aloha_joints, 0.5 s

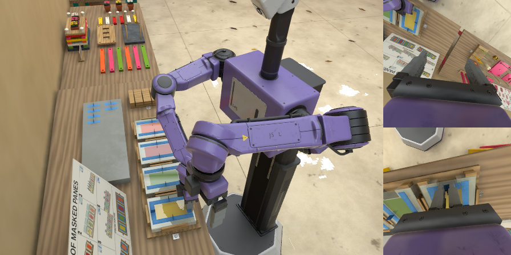R joints 88 1 68 86 -67 -80 125, 414 84 17, 0 0 -100, 29 96 0, 13. L joints 155 35 30 76 -3 -116 54, 520 334 423, 0 0 -100, 0 100 0, 94. Torso joints 809. Base. Camera 765 673 1054, -38 -63 -68, -87 49 2
[2.712, 0.618, 0.528, 1.331, -0.050, -2.033, 0.945, 1.00, 1.541, 0.015, 1.190, 1.497, -1.169, -1.403, 2.177, 0.14, 0.809, 0.000, 0.000, 0.000]

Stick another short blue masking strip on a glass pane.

[2.711, 0.618, 0.528, 1.330, -0.050, -2.033, 0.945, 1.00, 1.540, 0.012, 1.187, 1.494, -1.171, -1.400, 2.177, 0.14, 0.808, 0.000, 0.000, 0.000]
